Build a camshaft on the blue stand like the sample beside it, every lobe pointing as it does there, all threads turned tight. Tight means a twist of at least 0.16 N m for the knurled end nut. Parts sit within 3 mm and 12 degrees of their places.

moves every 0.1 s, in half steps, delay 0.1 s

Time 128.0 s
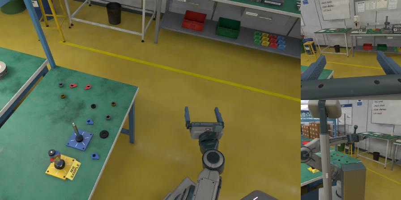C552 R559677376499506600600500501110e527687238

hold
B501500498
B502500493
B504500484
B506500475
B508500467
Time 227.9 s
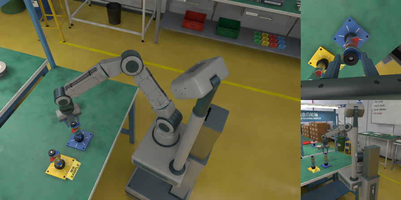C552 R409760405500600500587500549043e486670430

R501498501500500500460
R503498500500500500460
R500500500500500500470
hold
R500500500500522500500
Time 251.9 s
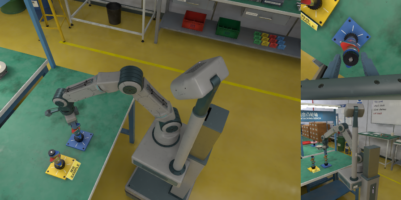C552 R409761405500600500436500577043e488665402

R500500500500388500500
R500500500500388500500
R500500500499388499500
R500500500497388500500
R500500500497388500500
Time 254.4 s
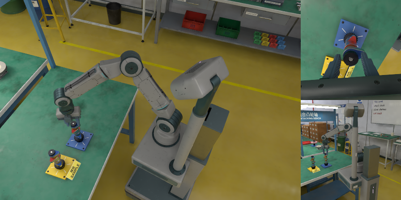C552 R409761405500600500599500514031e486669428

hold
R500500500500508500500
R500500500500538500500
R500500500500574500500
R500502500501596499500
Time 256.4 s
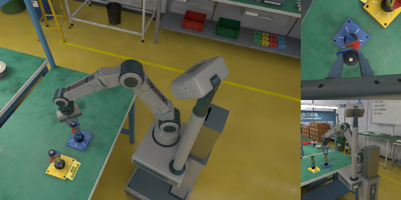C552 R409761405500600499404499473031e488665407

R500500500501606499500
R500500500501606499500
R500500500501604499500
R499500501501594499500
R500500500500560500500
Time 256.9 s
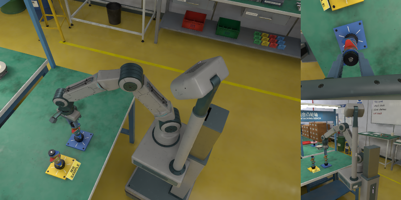C552 R409761405500600500420500560031e488665402

R500500500500526500500
hold
hold
R501500501500512500500
R501500501500522500500
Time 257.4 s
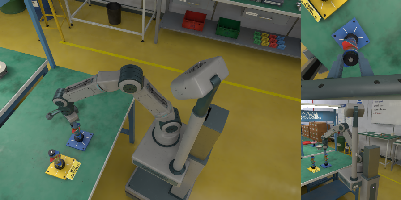C552 R409761405500600500432500574031e488665401

R500500500500528500500
R500500500501530499500
R499500501501530499500
R500500500500530500500
R499500501500528500500
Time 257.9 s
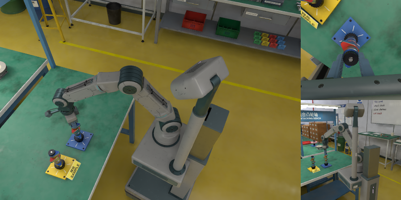C552 R409761405500600500452500588031e488665399

R501500501500526500500
R500500500500516500500
hold
hold
R499500501500500500529
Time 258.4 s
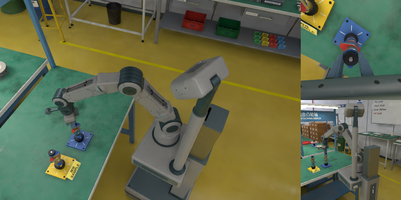C552 R409761405500600500465500594030e488665399

R499494501
R499476501
R501458501
R509446508
R517448520
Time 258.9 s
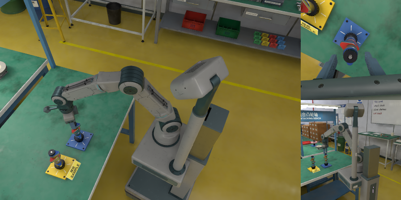C552 R409755405500600500465500594059e490664399

R532462539
R546480556
R555492567
R556498571
R550500563
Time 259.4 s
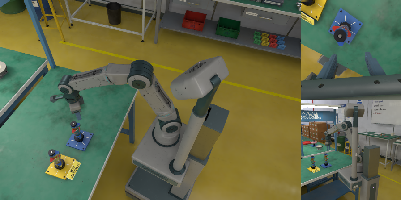C552 R419749418500600500465500594059e501658404

R542500552
R530500535
R519500524
R510500513
hold
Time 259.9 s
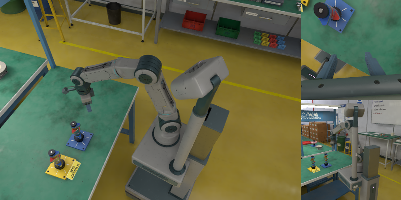C552 R428749428500600500465500594059e505657407

hold
hold
hold
hold
hold
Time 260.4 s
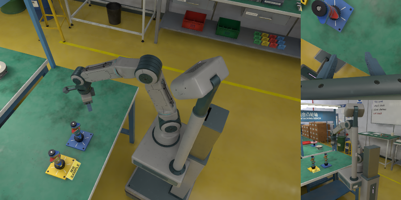C552 R428749428500600500465500594059e505656407

hold
hold
hold
hold
hold
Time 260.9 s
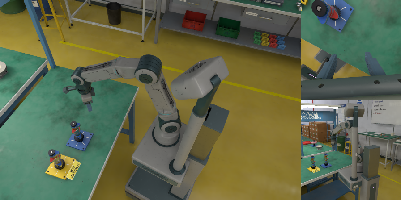C552 R428749428500600500465500594059e505656407

done
